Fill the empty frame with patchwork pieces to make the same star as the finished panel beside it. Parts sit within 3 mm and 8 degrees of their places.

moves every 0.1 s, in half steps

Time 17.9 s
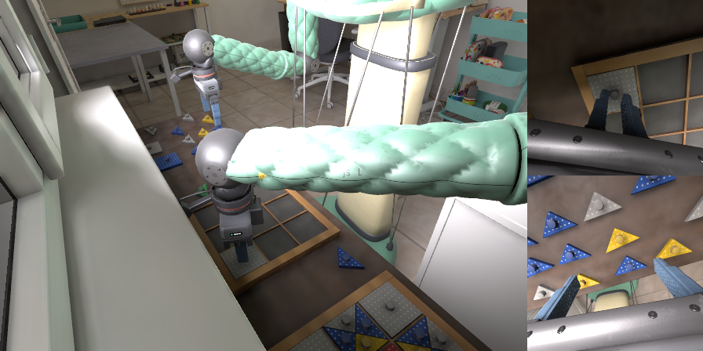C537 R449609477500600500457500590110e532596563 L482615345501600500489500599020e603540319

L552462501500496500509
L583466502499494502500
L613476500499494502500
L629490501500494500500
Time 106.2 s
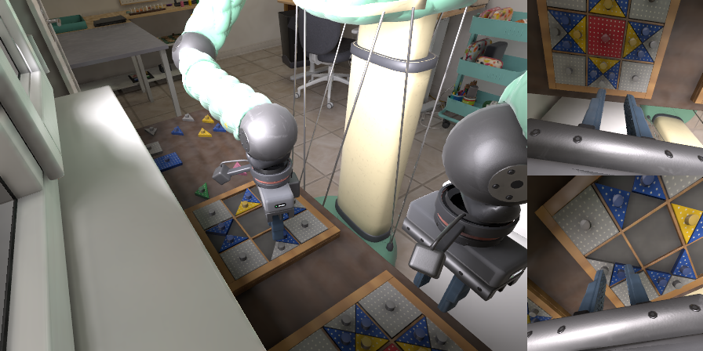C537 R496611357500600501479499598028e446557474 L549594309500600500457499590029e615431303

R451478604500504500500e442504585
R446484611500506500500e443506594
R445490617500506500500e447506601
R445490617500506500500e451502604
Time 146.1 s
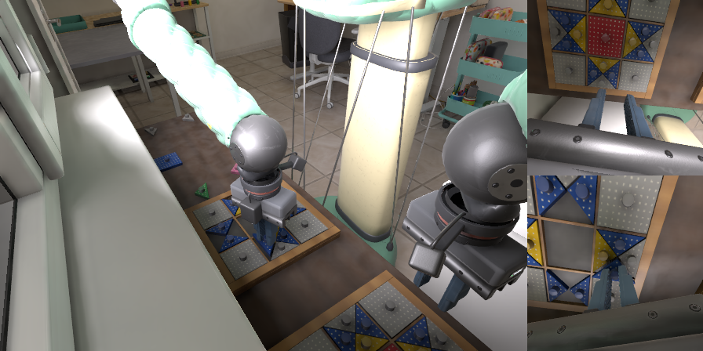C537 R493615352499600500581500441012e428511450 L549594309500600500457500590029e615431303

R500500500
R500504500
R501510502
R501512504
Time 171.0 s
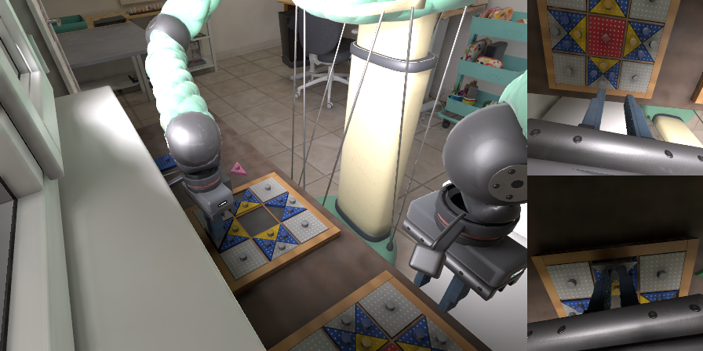C537 R467615358500600501438500578012e430546479 L549594309500600500457500590029e615431303

R499516502
R499512502
R501508502
hold
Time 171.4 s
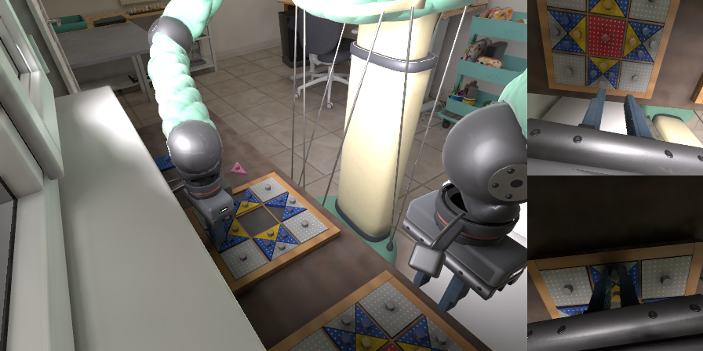C537 R467619358501600500438500578012e432548479 L549594309500600500457500590029e615431303

hold
R501498502500500500510
R501498502500500500507
hold
hold
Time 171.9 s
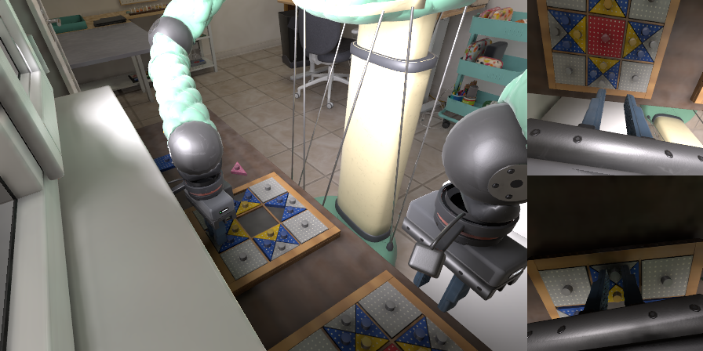C537 R467619358501600501438500578019e432548479 L549594309500600500457500590029e615431303

hold
R499494502
R499492502
R501486502
R501480504
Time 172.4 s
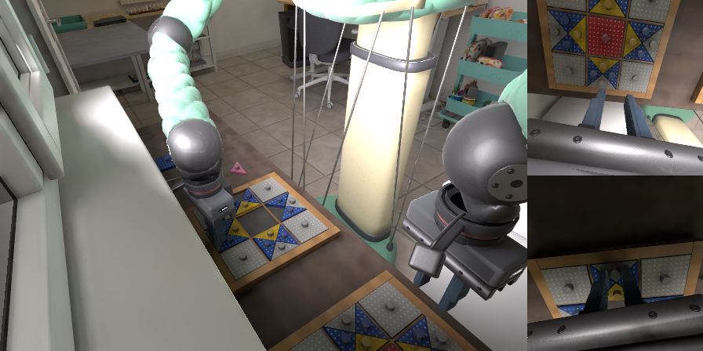C537 R467617358501600501437500578019e431547479 L549594309500600500457500590029e615431303

R494470515500502500500
R482464532500504500509e476488518
R467466563498506499500e461490549
R451476590500508500500e454496578
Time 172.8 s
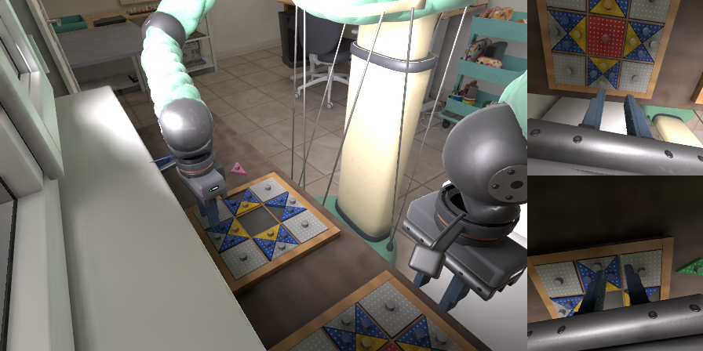C537 R464612365500600500440500580028e425546486 L549594309500600500457499590029e614431303

R443488608500510500500e455502595
R439494615500510500500e457500604
R436498619500510500500e461498610
R436498619500512500500e467494611
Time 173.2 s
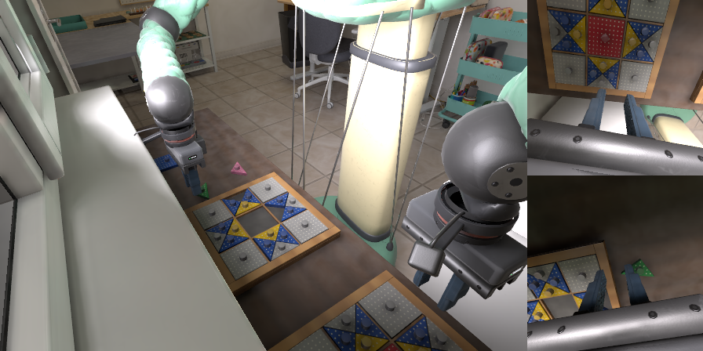C537 R449610391500600499446501584028e416545510 L549594309500600500457500590029e614431303

R436498619502512501500e471490612
R434498618502510501500e475486612
R433498620500510500500e478482617
R433498620500512500500e483480616
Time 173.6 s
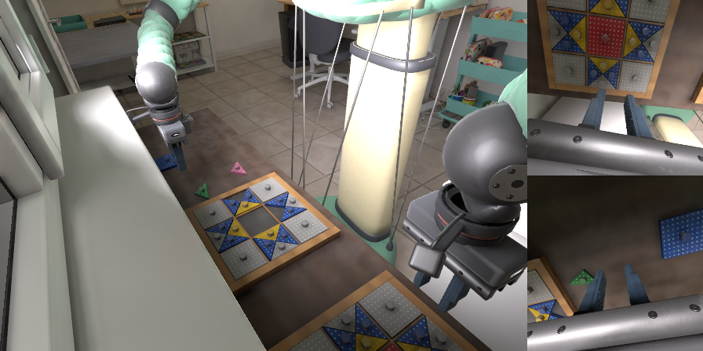C537 R436610416500600499453500588028e410542536 L549594309500600500457500590029e615431303

R433498620500512500500e488476613
R434498616501510498500e492472610
R433498620500510500500e498468612
R434498618502512501500e501466609
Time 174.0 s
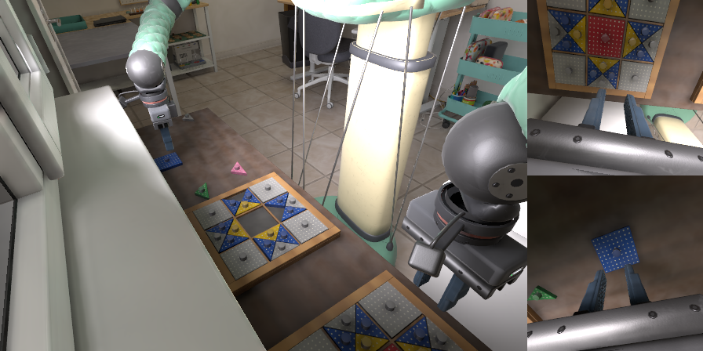C537 R422610441500600499460501592028e409536562 L549594309500600500457500590029e615431303

R432498618502512501500e506464606
R428498616500512500500e509460603
R426498616500510500500e513458598
R424498611500510500500e514458587
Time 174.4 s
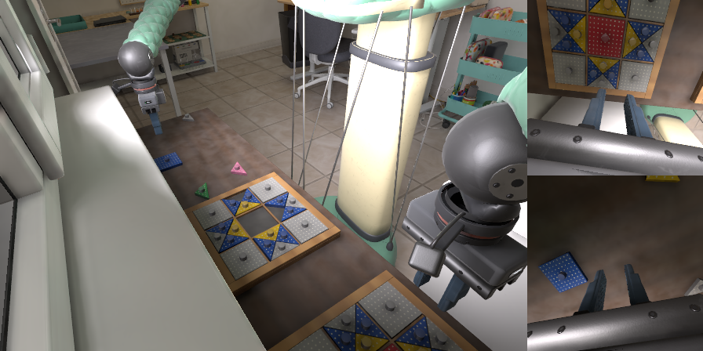C537 R407610465500600500468500595028e411528586 L549594309500600500457500590029e615431303

R410502601500512500500e512462572
R402508579500512500500e505470545
R390514534500512500500
R387516494500510500500
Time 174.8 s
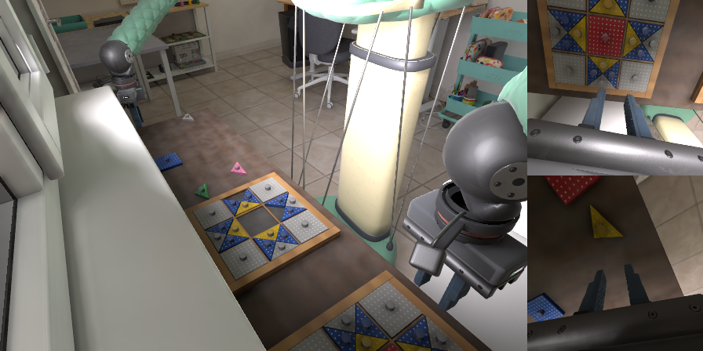C537 R388612478500600500476500597028e413521597 L549594309500600500457500590029e615431303

R413516470500506500500
R440514472501506502500
R473510484
R493504496
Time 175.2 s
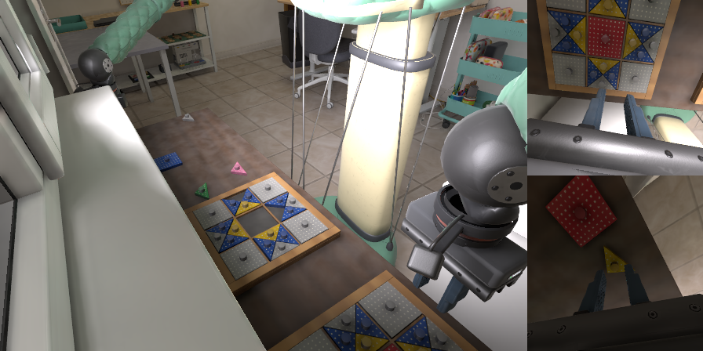C537 R374616473500600500480500598028e410524589 L549594308500600500457500590029e614431303

R499500502
hold
hold
hold
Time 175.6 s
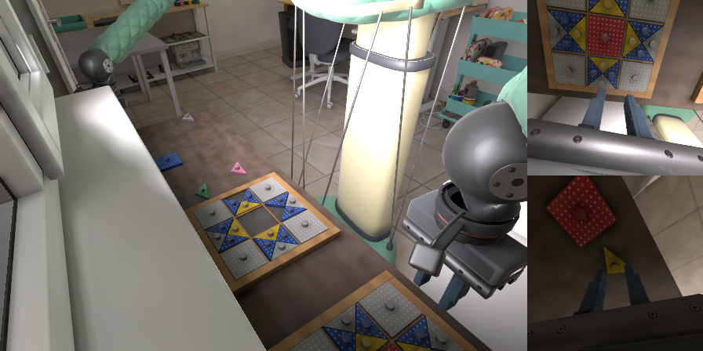C537 R374616473500600500480500598028e410524588 L549594309500600500457500590029e614431303

hold
hold
R501506502
R501516502
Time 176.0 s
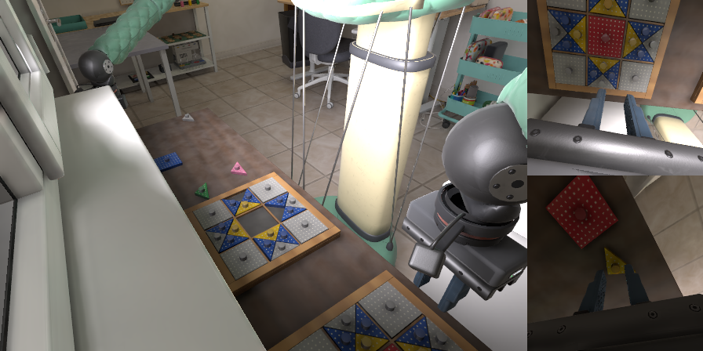C537 R374617472500600500480500598028e410524588 L549594309500600500457500590029e615431303

R503522503
R501520502e498506485
R501514502
R499506502
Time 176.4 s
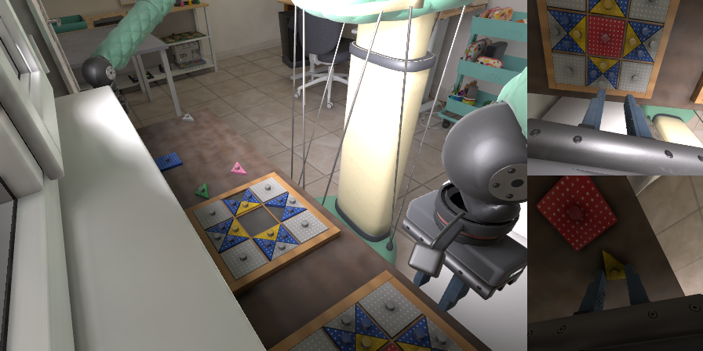C537 R374621473500600500480500598028e411525587 L549594309500600500457500590029e615431303

R501504502
hold
hold
R499496502500500500472
hold
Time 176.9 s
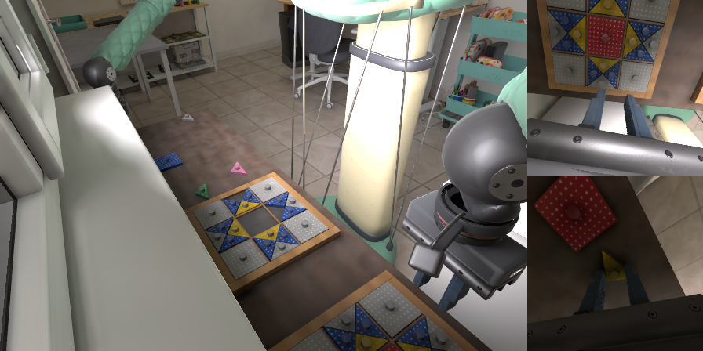C537 R374621473500600500480500598028e411525587 L549594309500600500457500590029e615431303

hold
R502498501
hold
hold
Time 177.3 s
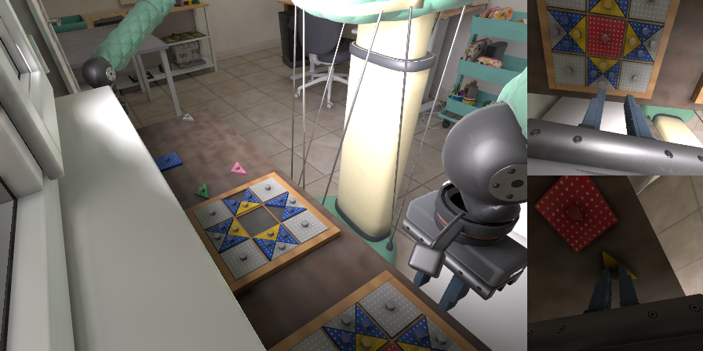C537 R374621472500600500480500598012e411526587 L549594309500600500457500590029e615431303

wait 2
R501484502
R503470505
R514454510498496499500
R532446520498492499500
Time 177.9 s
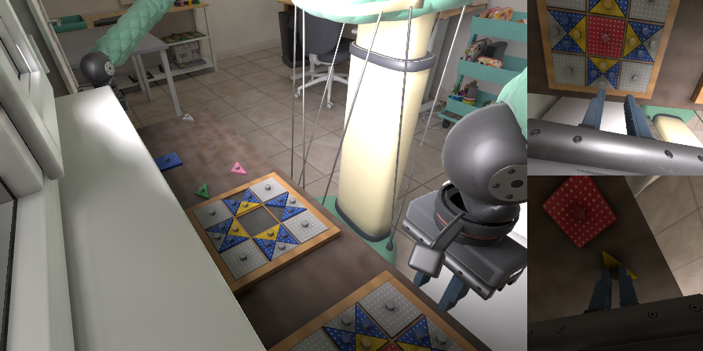C537 R375616473500600500479500598011e411524589 L549594309500600500457500590029e615431303

R561450533500486500500
R587464536501480498500e510480543
R611480520501474498500e509492526
R621490492500472500500e504508499
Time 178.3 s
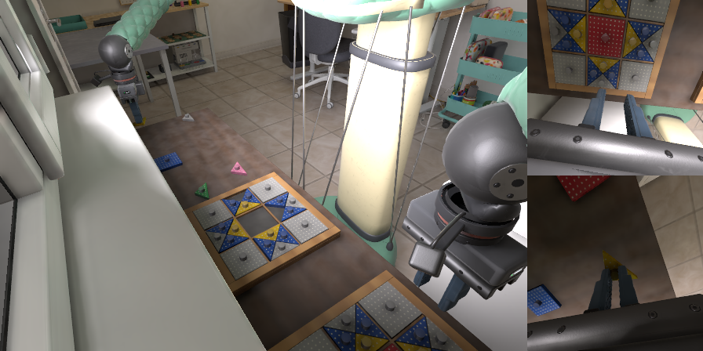C537 R389609478500600500468500595011e413519598 L549594309500600500457500590029e615431303

R619498458500472500500e494526463
R610500432501472498500
R602500417501472498500
R598498414500472500500
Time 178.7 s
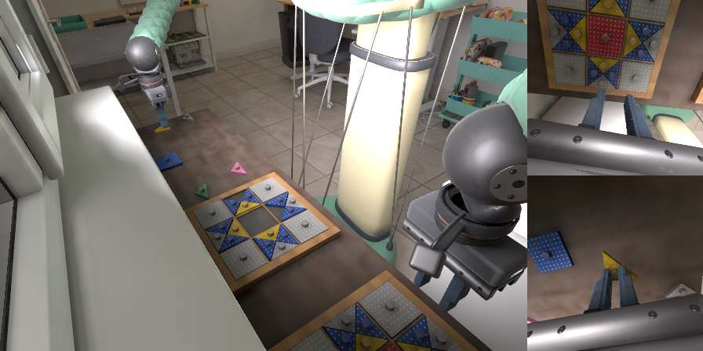C537 R415609465500600500447500585011e412526588 L549594309500600500457500590029e615431303

R596496414500472500500e485540404
R594496413500472500500e485536394
R594496409500472500500e488536386
R594498409498472499500e495538384
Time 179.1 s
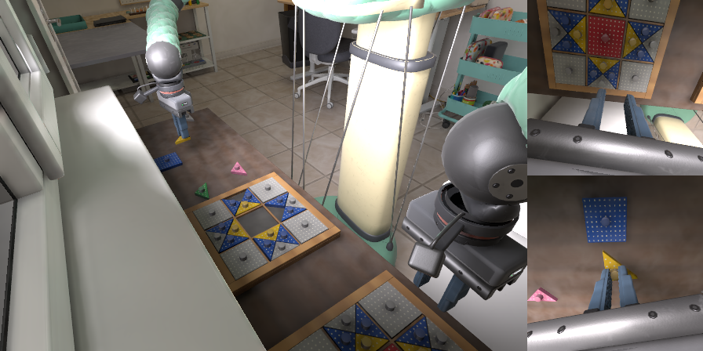C537 R435608446500600501431499572011e409534568 L549594309500600500457500590029e615431303

R591498410498472499500e499536383
R591498410498472499500e505534378
R592498408500470500500e509530371
R589498410500472500500e515526371
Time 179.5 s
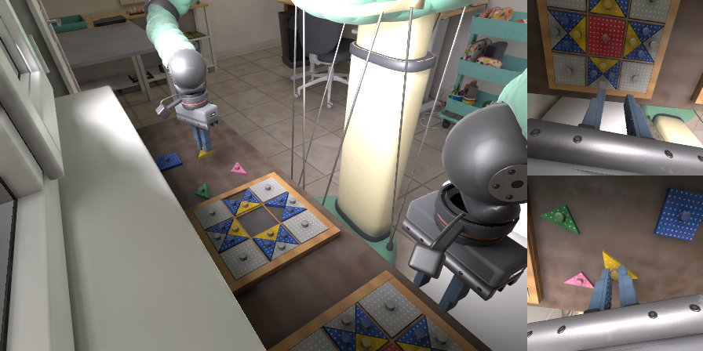C537 R453609426500600500418500557011e409541544 L549594309500600500457500590029e614431303

R592496406500472500500e520522368
R594496409500472500500e526520368
R592496408500472500500e530516369
R592498408498472499500e537512369
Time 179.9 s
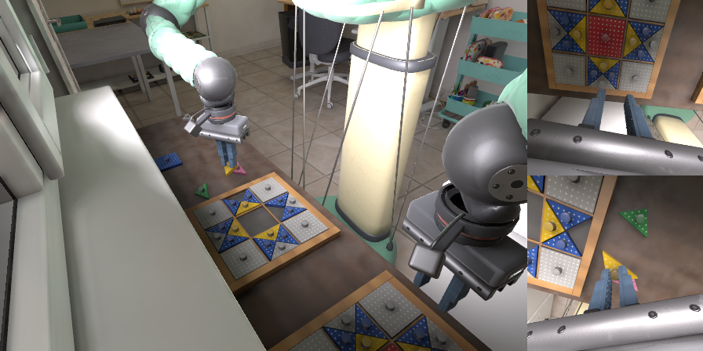C537 R472609406500600501408499538011e414545517 L549594309500600500457500590029e615431303

R590500408498472499500
R592504408498472499500
R586508415500474500500
R577510423500476500500e552502394
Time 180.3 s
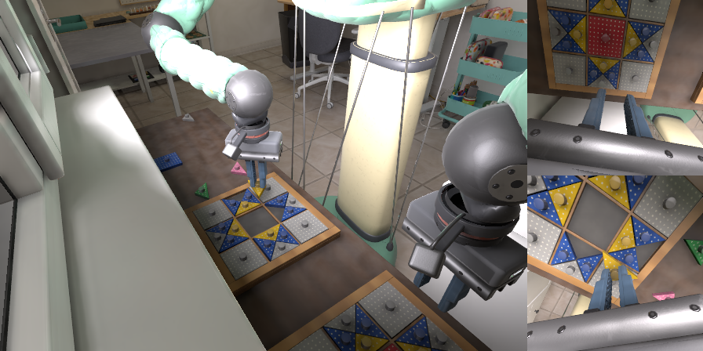C537 R488610389500600501402500522011e423547493 L549594309500600500457500590029e614431303

R556510444498482499500e540498422
R535510466498488499500
R514506487
R507502498
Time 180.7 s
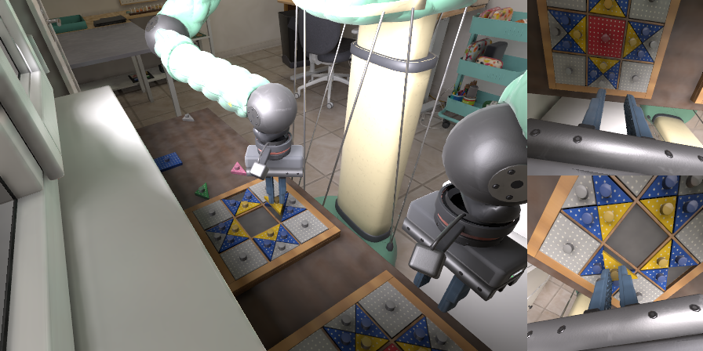C537 R499613378500600501400500510011e429547482 L549594309500600500457500590029e614431303

hold
hold
hold
R499508502
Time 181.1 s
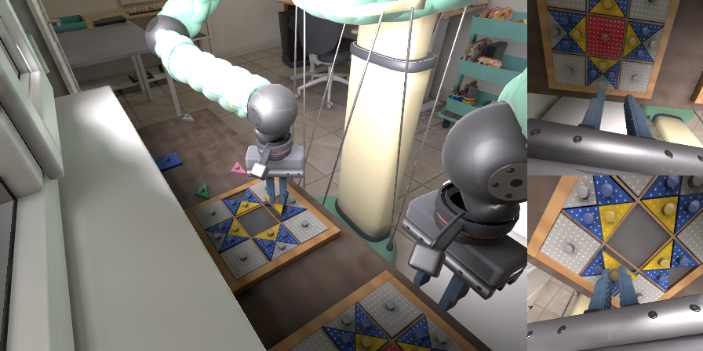C537 R499613377500600501400500510011e429547482 L549594309500600500457500590029e615431303

R499518502
R499520504
R501516504
R501512502
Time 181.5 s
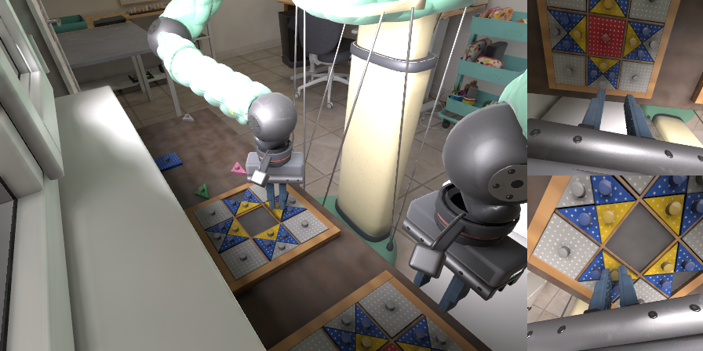C537 R499617378500600501400500510011e430549483 L549594309500600500457500590029e615431303

R501508502
R499504502
R499500502
hold
hold
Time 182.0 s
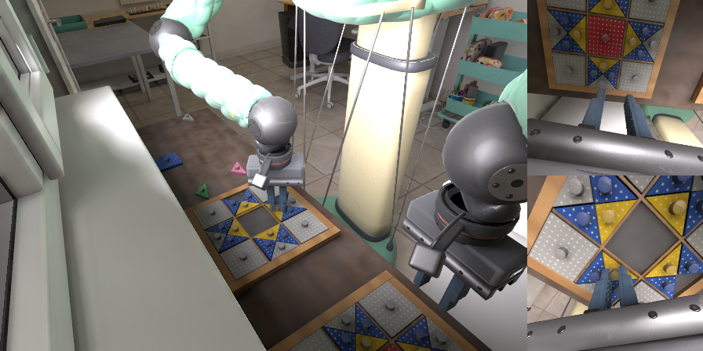C537 R499618378500600501400500510011e430549483 L549594309500600500457500590029e615431303

R499498502500500500510
R499498502499500502508
hold
hold
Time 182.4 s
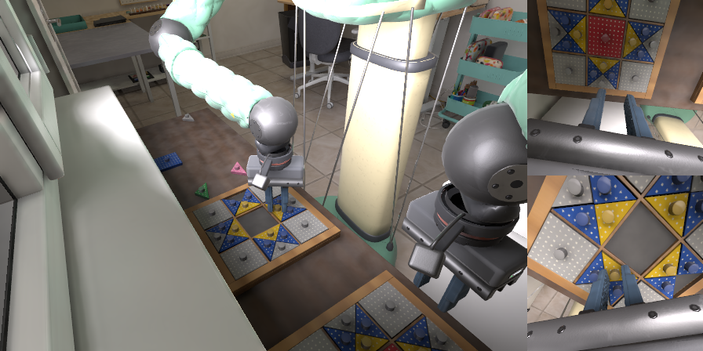C537 R499619378499600501400499510019e430549482 L549594309500600500457500590029e614431303

hold
R501494502
R501490502
R501484502
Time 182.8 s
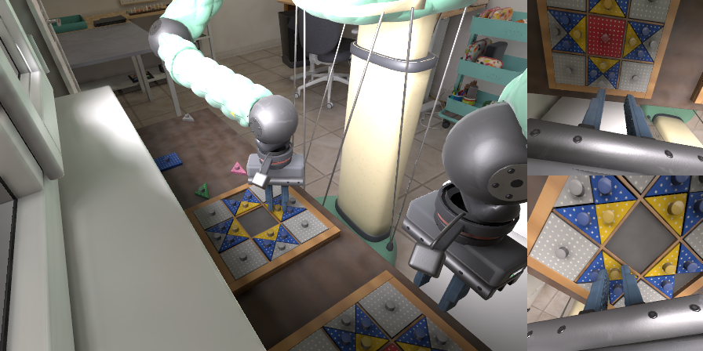C537 R499618378499600501400499510019e430549482 L549594309500600500457500590029e614431303

R496476507
R484468518500502500500
R466466538500504500509
R442472562501508498500e456484558
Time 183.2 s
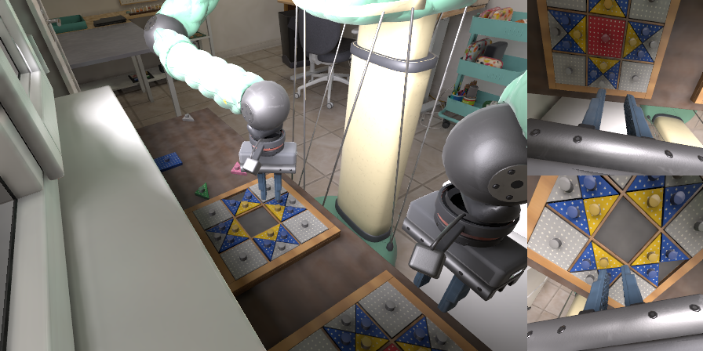C537 R495612381499600501401499511019e426547486 L549594309500600500457500590029e614431303

R422480581501510498500e444482584
R410490592500512500500e446482599
R410496594500512500500e451484604
R410498594500512500500e456482606
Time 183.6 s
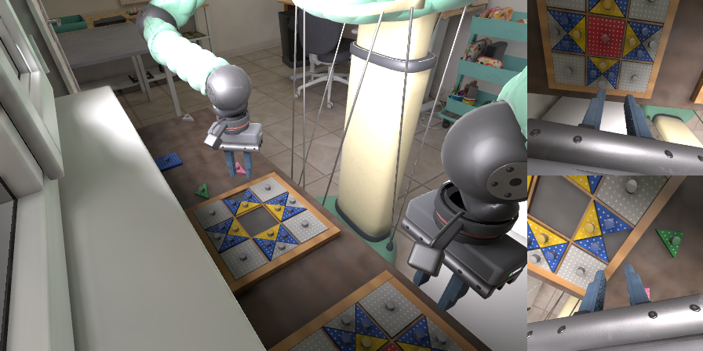C537 R475610401500600500402500520028e415543508 L549594309500600500457500590029e615431303

R409500596500510500500e460478609
R407498596500510500500e465474613
R407498596500512500500e469470612
R408498594500512500500
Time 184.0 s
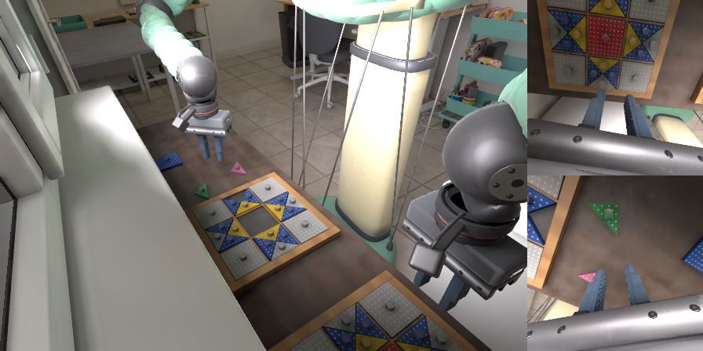C537 R456610421500600500404500528028e407538533 L549594309500600500457500590029e615431303

R405498595500512500500
R408498594502512501500
R405498595502512501500e489460601
R406498591500510500500e492458598
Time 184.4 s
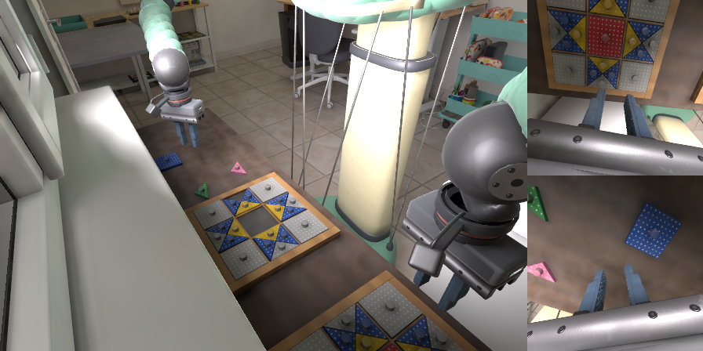C537 R439610439500600501406500535028e404530557 L549594309500600500457500590029e615431303

R404498593499512502500e496456597
R409498590500512500500
R403498590500512500500
R401498588500510500500
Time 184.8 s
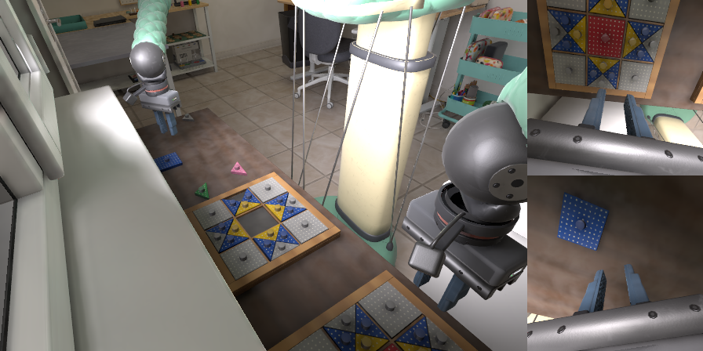C537 R416610460500600500410500544028e405521579 L549594309500600500457500590029e615431303

R398498583500510500500e507460567
R393498575500512500500e505462554
R387498558499512502500e501468534
R376498539499512502500
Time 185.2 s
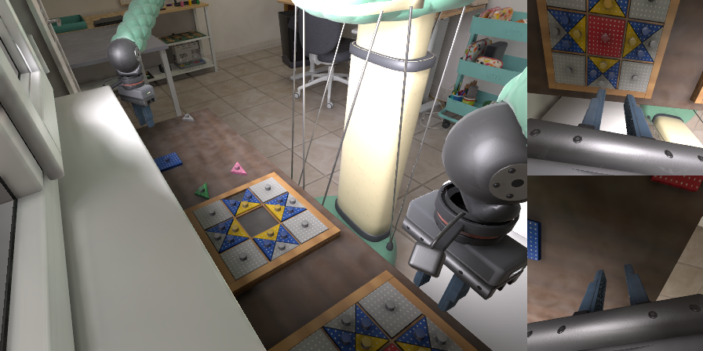C537 R393610474500600500414500551028e407513592 L549594309500600500457500590029e615431303

R372500508500512500500
R375506480500512500500
R379510458499512502500
R389514446499510502500e472514410
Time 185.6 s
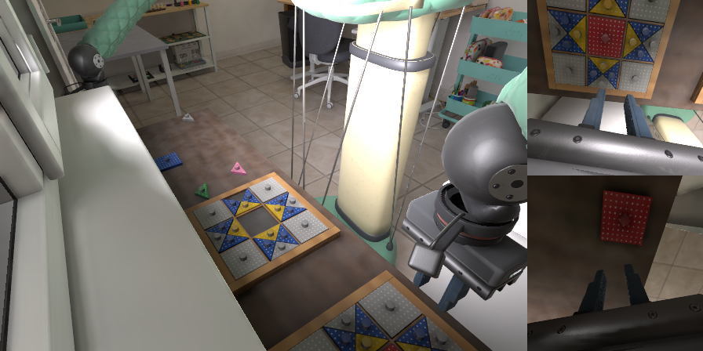C537 R370612471501600500418501558028e404513585 L549594309500600500457500590029e615431303

R407516448499508502500
R431514459499506502500
R461512476499506502500
R483504489
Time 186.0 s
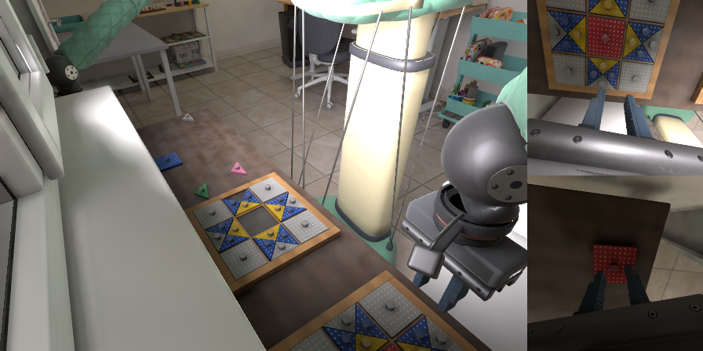C537 R353616462500600500422500562028e401516572 L549594309500600500457500590029e614431303

R496502499
R501500502
hold
hold
hold
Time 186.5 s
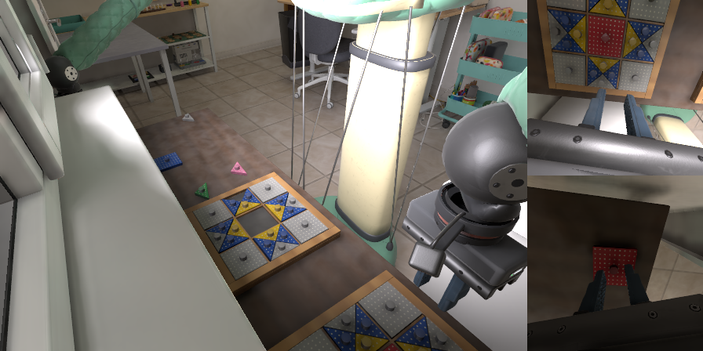C537 R353616462500600500422500562028e400516571 L549594309500600500457500590029e615431303

R506506502
R507514504
R507520504
R503520503
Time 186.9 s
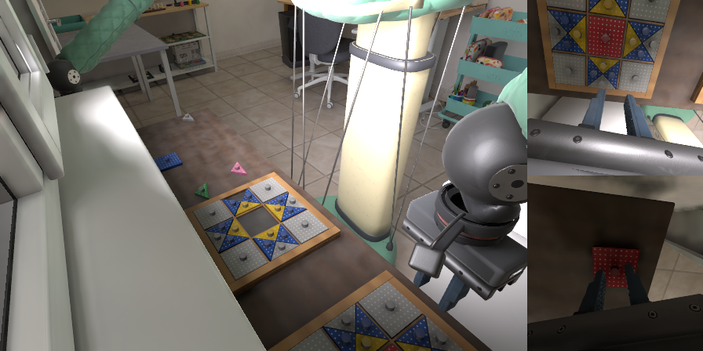C537 R354619462500600500422500562028e401518571 L549594309500600500457500590029e615431303

R501514502
R501508502
hold
hold
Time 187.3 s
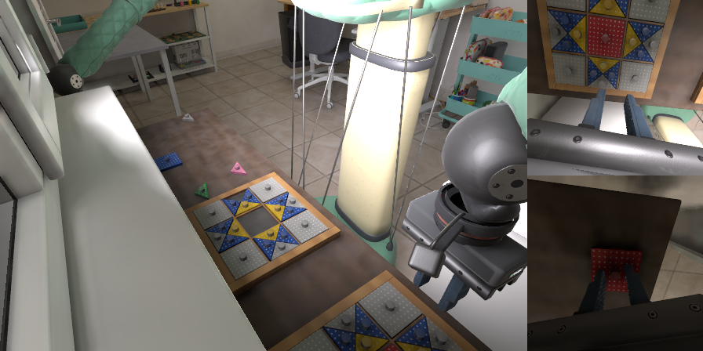C537 R354622462500600500422500562028e401519570 L549594309500600500457500590029e615431303

R499496502500500500472
hold
hold
R501498502
